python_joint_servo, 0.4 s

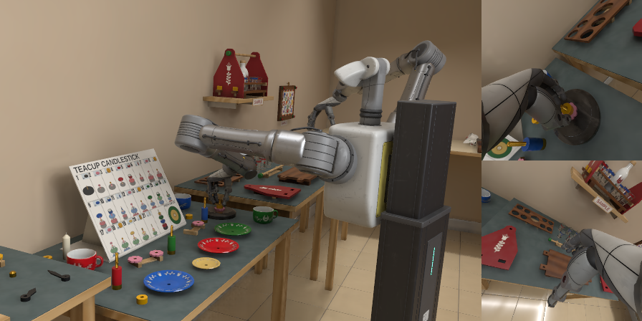R joints 7 145 -31 107 -21 29 155, 503 -487 331, 0 0 -100, 100 0 0, 104, tips 9 -10 133, 25 112 135, 7 113 135, -11 113 131. L joints 88 36 -98 109 46 -70 106, 654 -11 55, 0 0 -100, -100 0 0, 31, tips 14 -25 134, 25 -73 135, 6 -72 135, -11 -46 62. Torso joints 556. Base. Camera -585 1363 570, 63 -76 -19, -76 -65 5
right.servo_j([0.126, 2.528, -0.548, 1.873, -0.371, 0.512, 2.714])
right.gripper.move(0.104)
right.move_thumb(0.009, -0.010, 0.133)
right.move_index(0.025, 0.112, 0.135)
right.move_middle(0.007, 0.113, 0.135)
right.move_ring(-0.011, 0.113, 0.131)
left.servo_j([1.544, 0.621, -1.719, 1.895, 0.797, -1.223, 1.857])
left.gripper.move(0.031)
left.move_thumb(0.014, -0.025, 0.134)
left.move_index(0.025, -0.073, 0.135)
left.move_middle(0.006, -0.072, 0.135)
left.move_ring(-0.011, -0.046, 0.062)
torso.move(0.556)
base.move(0.000, 0.000, 0.000)

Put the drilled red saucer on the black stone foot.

right.servo_j([0.127, 2.529, -0.547, 1.871, -0.370, 0.515, 2.714])
left.servo_j([1.645, 0.727, -1.676, 1.971, 0.906, -1.131, 1.660])
left.gripper.move(0.038)
left.move_thumb(0.014, -0.024, 0.134)
left.move_index(0.025, -0.076, 0.135)
left.move_middle(0.006, -0.077, 0.135)
left.move_ring(-0.011, -0.043, 0.071)
torso.move(0.555)
